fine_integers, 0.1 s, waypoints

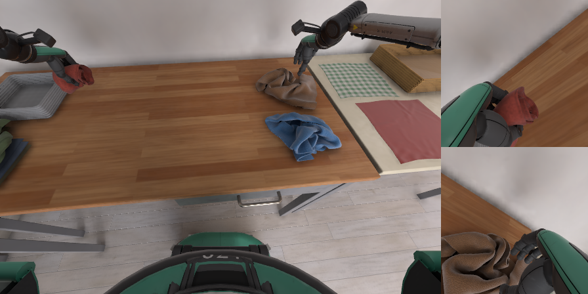R 730 -299 919, 8 -1 -100, 99 -8 8, 50, tips 15 15 125, 21 79 125, 4 79 125, -13 80 122, -28 82 110. L 622 486 931, 4 1 -100, -99 -10 -4, 12, tips 15 -39 122, 21 -65 125, 4 -67 124, -13 -63 122, -28 -64 109. Base. Head 0 49. Camera 138 0 1265, 55 0 -84, 0 -100 0
72981,-29892,91883,22550,20902,834,4972,1483,1459,12460,2124,7933,12539,409,7929,12525,-1284,7983,12199,-2769,8151,10964,62154,48584,93101,-23056,20876,-390,1244,1529,-3870,12229,2097,-6542,12471,374,-6688,12430,-1271,-6284,12173,-2764,-6445,10926,0,0,0,-7,8501

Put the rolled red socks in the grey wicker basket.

72975,-29905,91891,22511,20872,724,4991,1491,1435,12460,2121,7952,12540,412,7934,12521,-1281,8001,12201,-2763,8106,10951,62230,48595,93002,-23004,20834,-317,0,1598,-4489,11998,2057,-5993,12375,381,-6562,12410,-1266,-6219,12160,-2757,-6472,10928,68,720,0,-27,8477
